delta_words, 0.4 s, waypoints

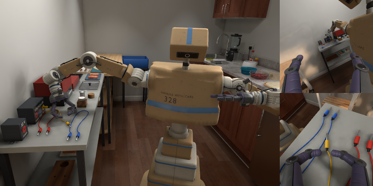R -382 490 953, 41 80 -43, -81 10 -58, 22, tips 0 -20 130, 0 19 130. L 355 310 833, -98 7 17, 18 27 95, 126, tips 0 75 146, 0 -74 147. Base. Camera 525, 1 34 94, 100 -3 0

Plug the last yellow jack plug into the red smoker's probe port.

R right 15 down 31 near 17 tipaway 0 open 1t500500500i500500500 L right 0
